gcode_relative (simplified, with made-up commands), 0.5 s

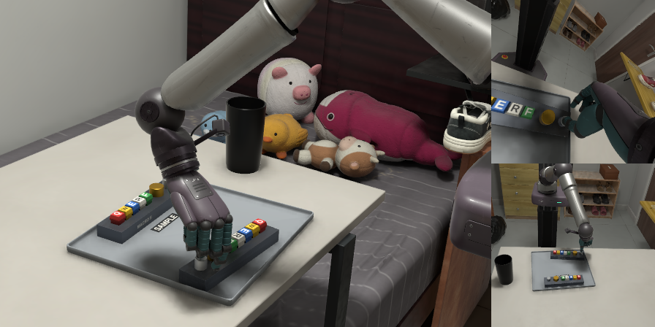R 480 238 61, 2 0 -100, -96 26 -2, 11, tips 16 29 122, 15 67 125, 6 44 74, -10 40 66, -21 39 59. Base. Camera -110 1058 675, 49 -77 -41, -83 -56 5

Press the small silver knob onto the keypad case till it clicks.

G91 G1 X0.8 Y1.1 Z27.2 A0.0 B0.0 C0.0 S16.3
M100 (thumb) -1.1 -2.5 1.1
